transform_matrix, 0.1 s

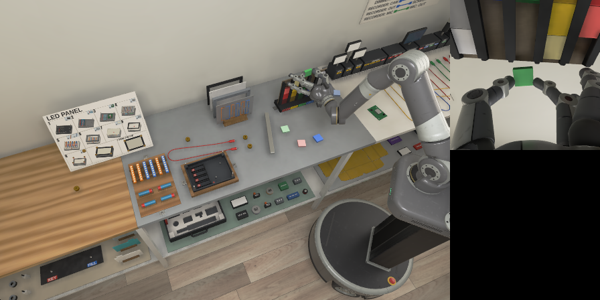R 648 -393 234, 71 -71 5, 71 71 -1, 36, tips 0 -33 176, 30 110 168, 0 26 178, -30 109 169. Base. Camera 571 852 1334, 22 -50 -84, -92 -40 0
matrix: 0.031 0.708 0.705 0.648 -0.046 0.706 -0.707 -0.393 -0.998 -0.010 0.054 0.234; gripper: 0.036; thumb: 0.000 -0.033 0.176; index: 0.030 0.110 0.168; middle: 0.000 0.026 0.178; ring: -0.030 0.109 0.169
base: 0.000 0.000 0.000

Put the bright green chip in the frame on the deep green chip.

matrix: 0.026 0.708 0.706 0.651 -0.057 0.706 -0.706 -0.395 -0.998 -0.022 0.059 0.227; gripper: 0.021; thumb: 0.000 -0.028 0.175; middle: 0.000 0.021 0.177
